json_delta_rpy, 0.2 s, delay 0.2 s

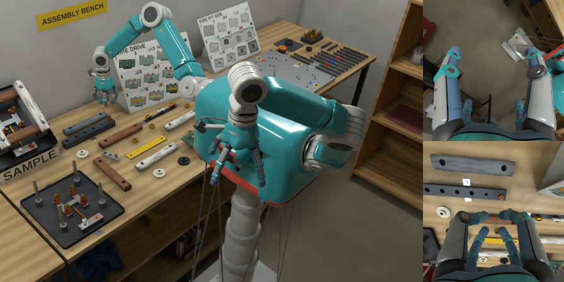R 130 -706 153, 0 0 -100, -76 65 0, 29, tips 0 -21 123, 21 0 123, 0 22 123, -21 0 123. L 432 237 576, 1 0 -100, 0 -100 0, 126, tips 0 73 123, 73 0 123, 0 -73 123, -73 0 123. Base. Camera 1054 687 1240, -60 -51 -62, -68 73 6

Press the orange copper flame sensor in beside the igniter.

{"right": {"position": {"x": -2.5, "y": -2.0, "z": -8.9}, "rotation": {"roll": 0.1, "pitch": -0.1, "yaw": -0.6}}}
